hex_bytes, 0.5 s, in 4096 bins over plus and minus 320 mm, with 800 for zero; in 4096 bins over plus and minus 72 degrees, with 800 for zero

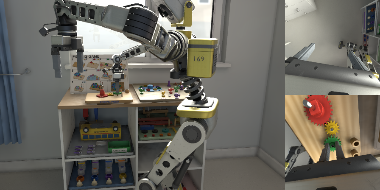R -163 382 1630, 0 100 0, -7 0 100, 19. L -249 136 865, 0 100 0, 37 0 93, 110. Base. Camera 1197, 0 24 97, 100 -1 0

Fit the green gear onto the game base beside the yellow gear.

8027FE852800800800FF2800800800800800800000800800800
